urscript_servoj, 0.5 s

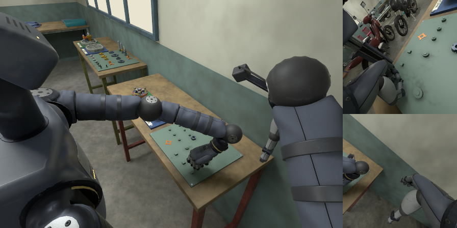R joints 100 60 -62 111 -101 98 -133, 505 -275 356, 0 0 -100, 100 0 0, 96, tips 15 -12 123, 21 106 124, 4 106 125, -13 107 122, -28 104 102. L joints 79 -15 -102 32 103 -112 -163, 513 -22 13, 0 0 -100, 85 -52 0, 1, tips 17 -34 107, 18 -57 108, 6 -44 68, -10 -41 60, -22 -40 54. Torso joints 702. Base. Camera 131 -389 672, 45 67 -60, 83 -56 0
servoj([1.7431, 1.0446, -1.0869, 1.9351, -1.7618, 1.7155, -2.3245]) # right
rq_move(0) # right
set_thumb([0.015, -0.012, 0.123]) # right
set_index([0.021, 0.106, 0.124]) # right
set_middle([0.004, 0.106, 0.125]) # right
set_ring([-0.013, 0.107, 0.122]) # right
set_little([-0.028, 0.104, 0.102]) # right
servoj([1.3820, -0.2605, -1.7846, 0.5632, 1.7960, -1.9491, -2.8429]) # left
rq_move(251) # left
set_thumb([0.017, -0.034, 0.107]) # left
set_index([0.018, -0.057, 0.108]) # left
set_middle([0.006, -0.044, 0.068]) # left
set_ring([-0.010, -0.041, 0.060]) # left
set_little([-0.022, -0.040, 0.054]) # left
set_torso([0.702])
set_base([0.000, 0.000, 0.0000])

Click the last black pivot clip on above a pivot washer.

servoj([1.3879, -0.2538, -1.7793, 0.5746, 1.7979, -1.9537, -2.8369]) # left
rq_move(255) # left
set_thumb([0.018, -0.042, 0.103]) # left
set_index([0.019, -0.049, 0.104]) # left
set_middle([0.006, -0.044, 0.064]) # left
set_ring([-0.010, -0.043, 0.057]) # left
set_little([-0.022, -0.041, 0.053]) # left
set_base([0.000, 0.000, 0.0001])
